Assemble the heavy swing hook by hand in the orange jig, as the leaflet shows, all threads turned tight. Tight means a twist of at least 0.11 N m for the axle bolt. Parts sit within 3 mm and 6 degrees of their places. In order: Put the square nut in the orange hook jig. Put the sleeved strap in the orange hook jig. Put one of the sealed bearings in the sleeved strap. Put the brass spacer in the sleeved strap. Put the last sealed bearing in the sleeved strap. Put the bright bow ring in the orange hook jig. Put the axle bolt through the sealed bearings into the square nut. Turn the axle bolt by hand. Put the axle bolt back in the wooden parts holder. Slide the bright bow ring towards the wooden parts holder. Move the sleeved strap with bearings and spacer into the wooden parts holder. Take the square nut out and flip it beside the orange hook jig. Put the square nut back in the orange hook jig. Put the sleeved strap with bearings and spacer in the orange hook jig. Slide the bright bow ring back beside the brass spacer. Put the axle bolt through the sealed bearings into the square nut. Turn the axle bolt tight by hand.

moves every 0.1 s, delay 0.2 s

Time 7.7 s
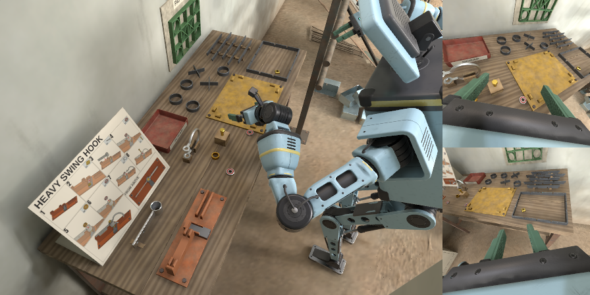C550 R633698576420559498497499600044e754668555 L525705463456557569585500553110e556698352

R458535507500498496500
R458535508501498496500
R459534508501498496500e455513522
R459534507500498496500
R459533508501498497500
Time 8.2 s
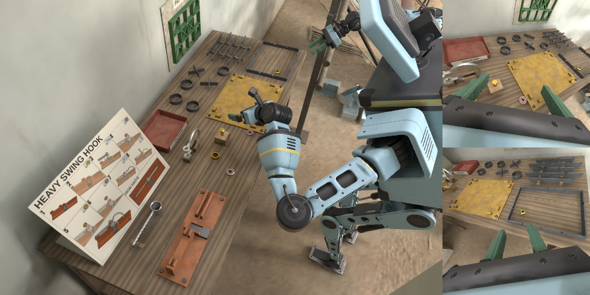C550 R610717579424565494492500600044e730675572 L525705463456557569585500553110e556698352

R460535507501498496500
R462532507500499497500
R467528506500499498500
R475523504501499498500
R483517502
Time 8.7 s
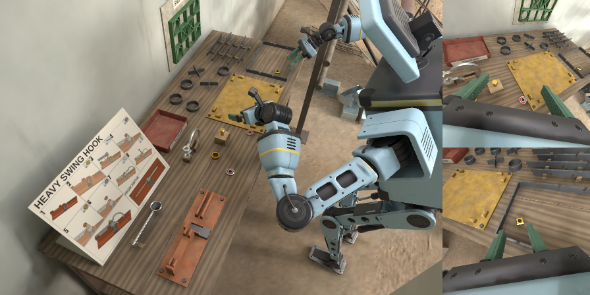C550 R588735583429570491488501599044e704683579 L525705463456557569585500553110e556698352

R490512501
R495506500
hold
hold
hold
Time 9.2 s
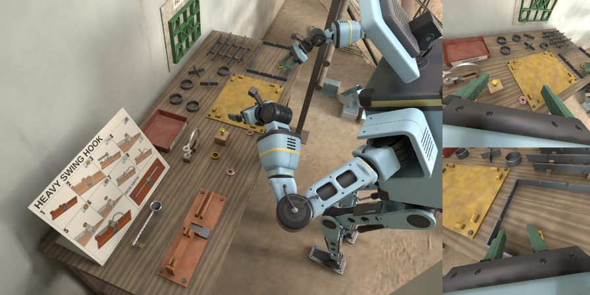C550 R581742583430571491487500599044e694687579 L525705463457557569585500553110e556698352

R499501503
R498504504
R495508504500499500500
R493510504
R492511501
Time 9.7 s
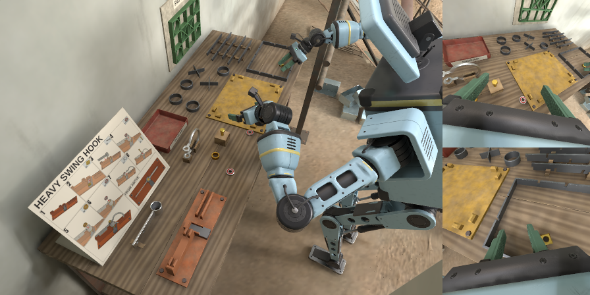C550 R580743584430571491487500599044e694688579 L525705463457557569585500553110e556698352

R492511499
R494508499
R496505499
R498503501
hold
